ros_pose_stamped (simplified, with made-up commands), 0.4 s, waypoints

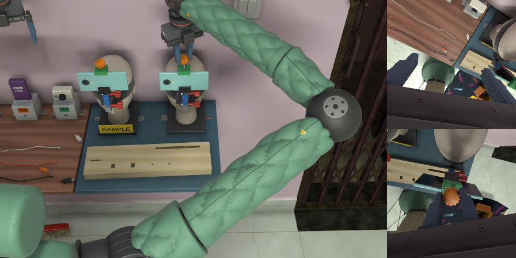R 638 -512 375, 2 -2 -100, 19 -98 2, 27. L 771 -43 436, 0 0 -100, 0 -100 0, 110. Camera -385 -261 1184, 66 -18 -73, -27 -96 -1
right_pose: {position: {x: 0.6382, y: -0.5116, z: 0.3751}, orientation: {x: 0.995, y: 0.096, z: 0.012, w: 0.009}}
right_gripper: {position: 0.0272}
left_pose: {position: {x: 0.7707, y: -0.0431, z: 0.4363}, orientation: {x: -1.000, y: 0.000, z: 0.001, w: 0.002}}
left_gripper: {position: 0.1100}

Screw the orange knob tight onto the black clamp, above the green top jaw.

right_pose: {position: {x: 0.6389, y: -0.5121, z: 0.3658}, orientation: {x: 0.995, y: 0.096, z: 0.012, w: 0.008}}
right_gripper: {position: 0.0000}
left_pose: {position: {x: 0.7706, y: -0.0432, z: 0.4364}, orientation: {x: -1.000, y: 0.000, z: 0.002, w: 0.002}}
